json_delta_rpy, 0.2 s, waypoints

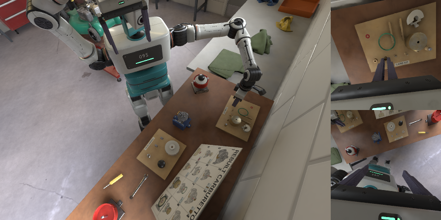R 250 -43 505, 0 0 -100, 13 -99 0, 128. L 436 464 38, 0 0 -100, 54 -84 0, 10. Base. Camera 792 -69 864, -50 11 -86, 33 94 -7

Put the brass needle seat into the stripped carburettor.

{"right": {"position": {"x": 0.3, "y": 0.2, "z": 0.0}}, "left": {"position": {"x": 0.1, "y": 0.1, "z": -0.1}, "grip": 0.05}}
